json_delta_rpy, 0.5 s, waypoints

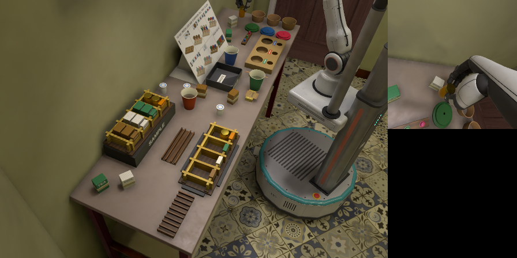R 789 -75 153, 1 -1 -100, 99 -16 1, 28, tips 21 43 176, 34 92 178, 8 92 178, -14 60 80, -31 60 72. Base. Camera -485 1440 1188, 50 -44 -75, -65 -76 1

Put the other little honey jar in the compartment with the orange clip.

{"arm": {"position": {"x": -161.7, "y": 120.1, "z": -0.6}, "rotation": {"roll": 0.7, "pitch": 0.7, "yaw": 18.8}, "grip": 0.10, "thumb": {"thumb_x": 0.4, "thumb_y": 8.6, "thumb_z": -1.9}, "index": {"index_x": -0.9, "index_y": -4.2, "index_z": -1.0}, "middle": {"middle_x": -0.1, "middle_y": -3.9, "middle_z": -1.2}, "ring": {"ring_x": -0.2, "ring_y": 0.3, "ring_z": -0.4}, "little": {"little_x": 0.7, "little_y": -0.5, "little_z": 0.3}}, "base": {"forward": 0.0, "left": 0.1, "turn_left": 0.0}}
